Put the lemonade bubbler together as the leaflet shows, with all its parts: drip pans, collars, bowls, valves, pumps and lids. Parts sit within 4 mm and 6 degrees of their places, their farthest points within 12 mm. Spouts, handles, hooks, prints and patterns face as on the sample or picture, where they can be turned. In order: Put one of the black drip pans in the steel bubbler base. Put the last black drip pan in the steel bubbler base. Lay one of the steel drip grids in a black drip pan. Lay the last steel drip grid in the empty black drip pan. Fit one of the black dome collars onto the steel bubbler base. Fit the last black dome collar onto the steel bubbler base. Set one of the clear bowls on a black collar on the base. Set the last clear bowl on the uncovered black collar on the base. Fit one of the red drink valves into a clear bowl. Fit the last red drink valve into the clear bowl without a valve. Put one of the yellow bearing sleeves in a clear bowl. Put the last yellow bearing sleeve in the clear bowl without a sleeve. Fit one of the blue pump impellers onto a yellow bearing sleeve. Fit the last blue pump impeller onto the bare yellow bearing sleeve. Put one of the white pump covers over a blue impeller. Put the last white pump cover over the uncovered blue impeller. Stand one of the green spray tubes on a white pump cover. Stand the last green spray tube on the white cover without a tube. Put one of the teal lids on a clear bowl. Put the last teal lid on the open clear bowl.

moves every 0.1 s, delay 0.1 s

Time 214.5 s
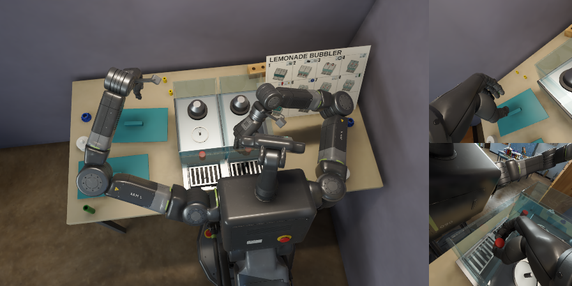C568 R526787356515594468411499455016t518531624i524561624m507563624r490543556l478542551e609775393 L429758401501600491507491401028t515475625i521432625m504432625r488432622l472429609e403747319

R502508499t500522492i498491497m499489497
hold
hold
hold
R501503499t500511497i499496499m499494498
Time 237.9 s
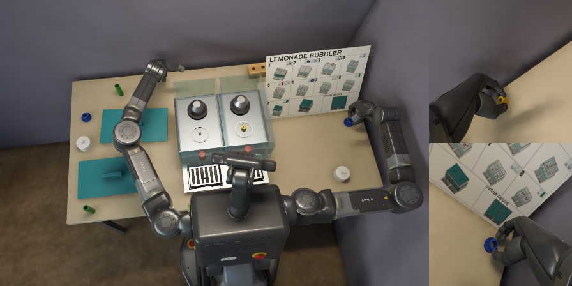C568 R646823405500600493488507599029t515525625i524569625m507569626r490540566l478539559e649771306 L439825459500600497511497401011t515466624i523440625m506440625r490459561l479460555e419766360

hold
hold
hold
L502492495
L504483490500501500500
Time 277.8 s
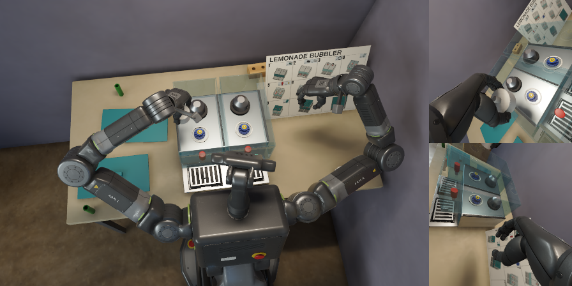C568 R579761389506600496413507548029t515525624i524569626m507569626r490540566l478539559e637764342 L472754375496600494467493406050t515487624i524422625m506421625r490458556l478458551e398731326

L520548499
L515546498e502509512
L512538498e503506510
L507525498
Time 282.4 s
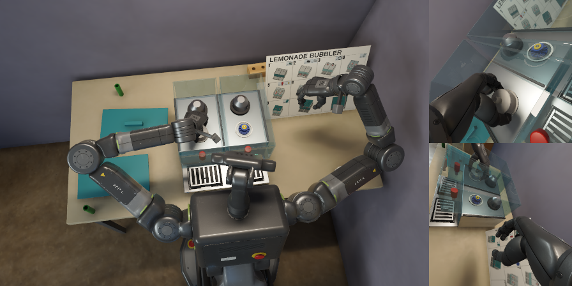C568 R579761389506600496413507548029t515525624i524569626m507569626r490540566l478539559e638764342 L482788375498600494468494405057t514491625i523419626m507418625r490457556l478458551e398739333

Lt500502500l501503503
Li501497500r500502507l501502505
R500498499t500497500i500502500m500502500 L500498499t501500500
R503497499t500492500i500508500m500508500 L500491499r500500504l500501503
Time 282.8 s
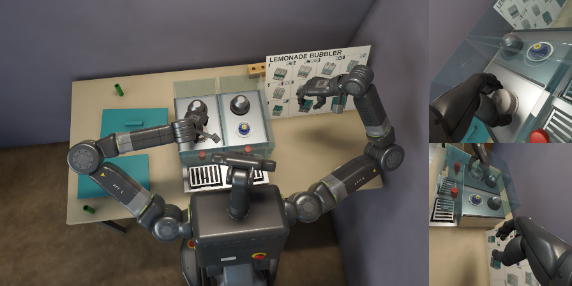C568 R579761389506600496413507548030t515524624i524569626m507570626r490540566l478539559e638764342 L482788375498600494468494405062t514492625i524415626m507415625r490460563l479461556e398739333

R508499500500499500500t500487500i500513500m500513500 L499481499t501498500i500502500m500503500r500500504l500500504
R518512502t500484500i500516500m500515500 L496466499t500493500i500508500m500508500
R527528504500498500500 L493454498500501500500t500489500i500512500m500512500
R533537504t500494500 L486449497500502500500t500489500i500512500m500512500e496489484
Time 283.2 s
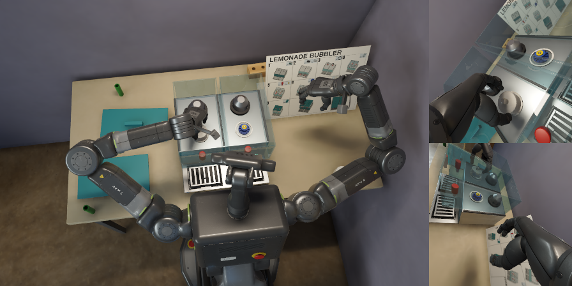C568 R586766390506600496412507547063t515508625i524586626m507586626r490540566l478539559e641767337 L480776375498600494468494406049t515486625i524422626m507422625r490460566l479461560e398736331

R535539505500498500500 L478448496500503500500t500490500i500506500m500505500e492492480
R534539505501498500500 L470452494500505500500t500497500i500505500m500504500e489498480
R533539505501498500500 L464458493500506500500t500496500e486504480
R533539505500498500500 L456472493500506500500t500497499i500503499r500500499l500500499e481513478
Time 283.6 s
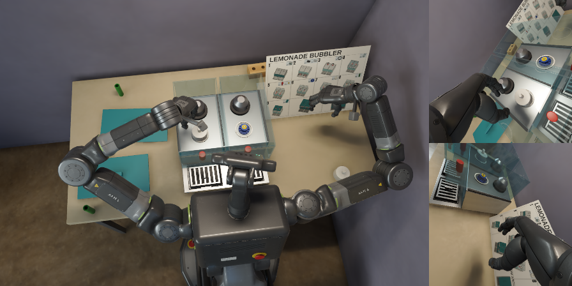C568 R603785393506600497410507544066t515506625i524587626m507587626r490540566l478539560e646771324 L467754373498600495460494408032t515477625i524431626m507430625r490460566l479461560e393734322

R534540505500498500500 L449488492500507500500t500492498i499504499m500504499r500500497l500500498e477522475
R534539505500498499500 L447504492500508500500t500499500i500499500m499500500r500501500l501500500e475530473
R533538505500498499500 L447515491500508500500m500499500r500500501e476534471
R528533504501498500500 L449523492500508500500l500500501e479535470
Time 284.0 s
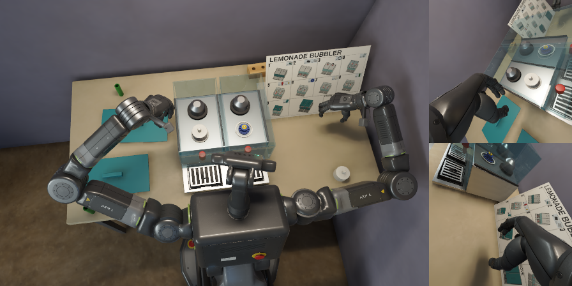C568 R617802395506600496409507541066t515506625i524587626m507587626r490540566l478539560e648773317 L445757370497600495451495413029t515475624i524431625m506431625r490460566l479461559e383746311

R523528503 L450526492500508500500e483533469
R513519501 L451527492500508500500
R505512500 L452526492500507500500
L451526492500507501500
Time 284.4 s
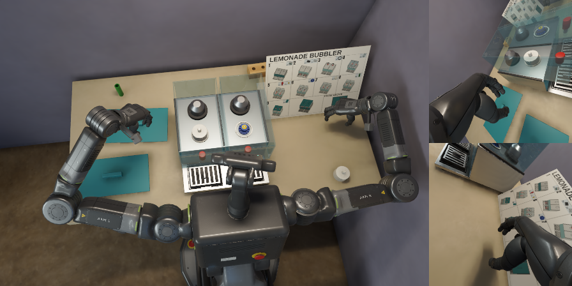C568 R623810395506600497409507541066t515506625i524587626m507587626r490540566l478539560e648773315 L424769368497600496441495419030t515475625i524430625m507430625r490460566l478461560e376760298

L451527492500507501500
L452527492500508500500
L451527492500508500500
L451526492500508501500
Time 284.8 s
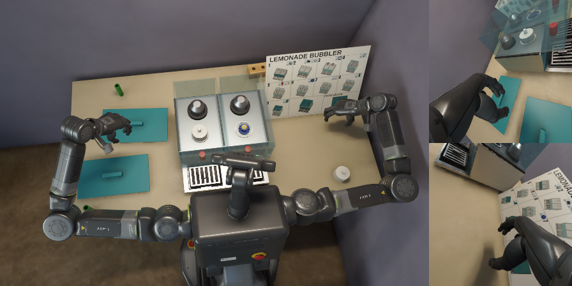C568 R622810396506600497409507541066t515506625i524587626m507587626r490540566l478539560e648773315 L404780365497600496433495426030t515475625i524430625m507430625r490460566l478461560e375769287

L452526492500507501500
L452526492500507500500
L452526492501508500500
L452526492501508501500
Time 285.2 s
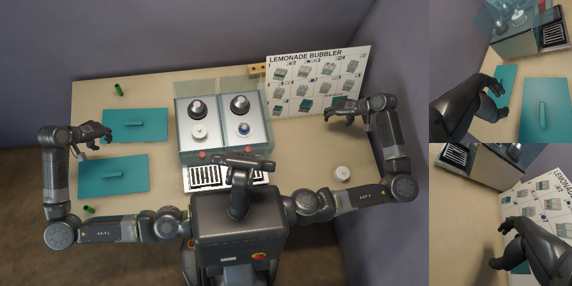C568 R622810396506600497409507541066t515506625i524587626m507587626r490540566l478539560e648773315 L386790363497600496426495433030t515475625i524430625m507430625r490460566l478461560e375772281

L453526492500507501500
L459524493500506501500
L466521494500505501500
L480515496500504501500
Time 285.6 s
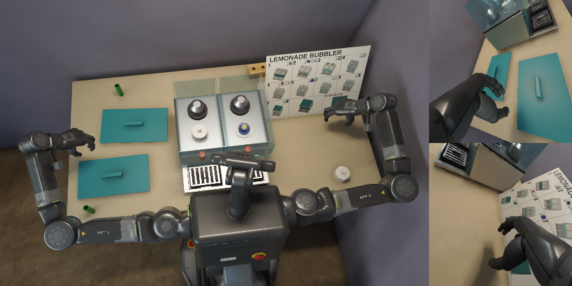C568 R622810396506600497409507541066t515506625i524587626m507587626r490540566l478539560e648773315 L367802360496600497420495440030t515475625i524430625m507430625r490460566l478461560e375773282

L492510498
L499504499
hold
L501499499
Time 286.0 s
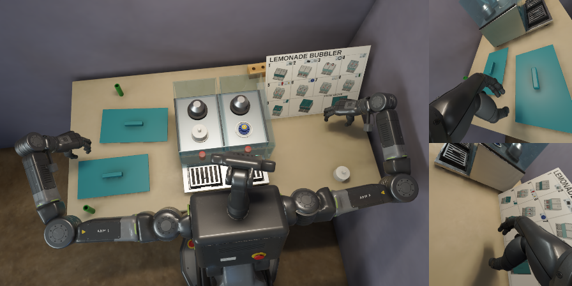C568 R622810396506600497409507541066t515506625i524587626m507587626r490540566l478539560e648773315 L366804360496600497419494441030t515475625i524430625m507430625r490460566l478461560e375773282

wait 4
R499499499 L501498499
hold
hold
L501499499
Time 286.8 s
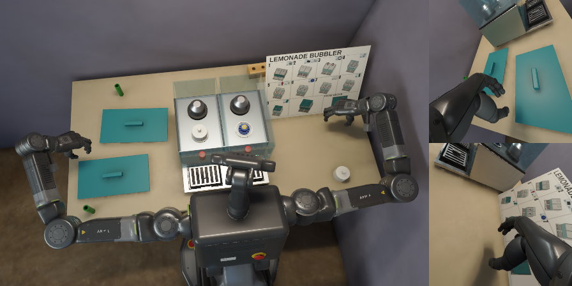C568 R622810396506600497409507541066t515506625i524587626m507587626r490540566l478539560e648773315 L366804360495600497419494441030t515475625i524430625m507430625r490460566l478461560e375773282

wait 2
B497500500
B487500500
B472500500
B459500501
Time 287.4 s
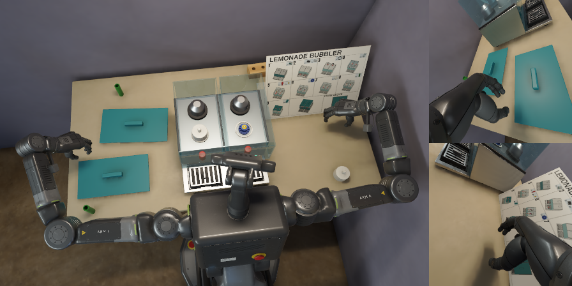C568 R622811393506600497409507540066t515506625i524587626m507587626r490540566l478539560e649773309 L367805357496600496419494441030t515475625i524430625m507430625r490460566l478461560e376773276

R501497495 B449499501
B444499500
B441500500
B443500501
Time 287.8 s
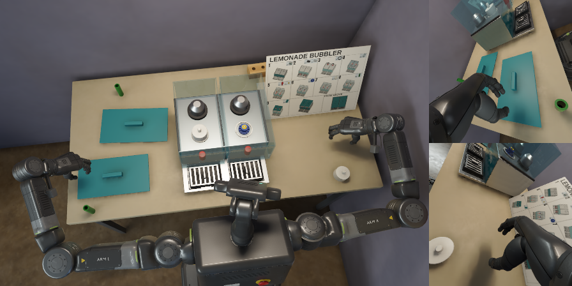C568 R625810369506600498409507541066t515506625i524587626m507587626r490540566l478539560e652773285 L369804333495600497419494441030t515475625i524430625m507430625r490460566l478461560e378773252

B448500501
B457500500
B469500500
B483499500
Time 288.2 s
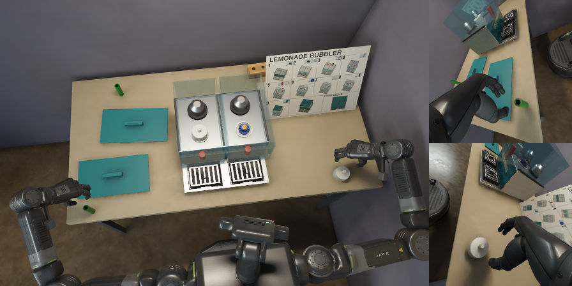C568 R627810347506600498409506540066t515506625i524587626m507587626r490540566l478539560e654773266 L372804311496600497420495441030t515475625i524430625m507430625r490460566l478461560e381773233

hold
hold
hold
hold
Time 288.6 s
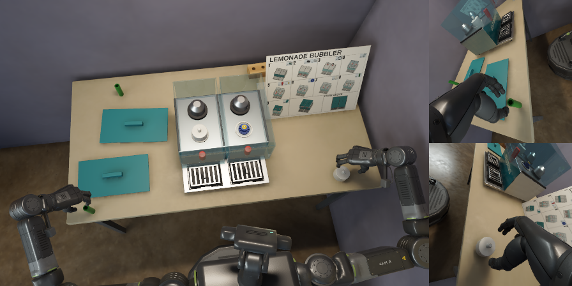C568 R628811346506600497409507540066t515506625i524587626m507587626r490540566l478539560e654773265 L372804310495600496420494441030t515475625i524430625m507430625r490460566l478461560e381773232

hold
hold
hold
hold
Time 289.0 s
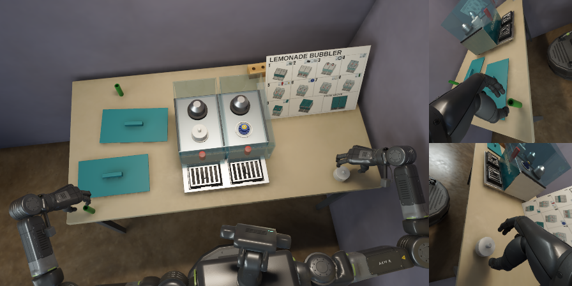C568 R628810346506600498409507540066t515506625i524587626m507587626r490540566l478539560e654773265 L372804309496600497420494441030t515475625i524430625m507430625r490460566l478461560e381773232

R500505498 L500503498
R501511496 L501508497
R501521495 L501513496
R501529495 L501514496
